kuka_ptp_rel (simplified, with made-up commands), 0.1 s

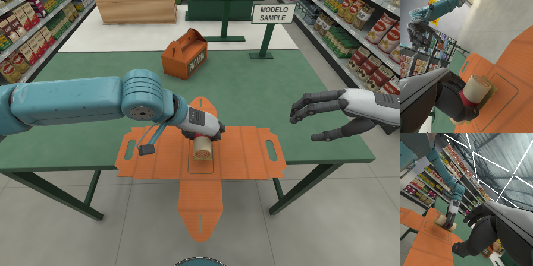R joints 14 55 12 125 114 -65 -42, 414 -217 181, 19 53 -82, 28 77 57, 55, tips 15 12 125, 21 81 125, 4 82 125. L joints 89 31 -88 115 64 -51 -9, 471 -4 69, 34 -1 -94, 1 100 -1, 39, tips 15 -18 125, 21 -72 125, 4 -73 125. Torso joints 222. Base. Head 0 53. Camera 178 3 467, 61 0 -79, 0 -100 0

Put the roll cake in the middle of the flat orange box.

R: PTP_REL {A1 0.12, A2 0.09, A3 -0.16, A4 0.26, A5 -0.17, A6 0.18, A7 0.29}
R: GRIP(54.9)
L: PTP_REL {A1 -0.03, A2 0.26, A3 0.03, A4 0.21, A5 0.01, A6 0.08, A7 -0.04}
L: GRIP(24.4)
SET_base({forward 0.0, left -0.1, turn_left 0.05})
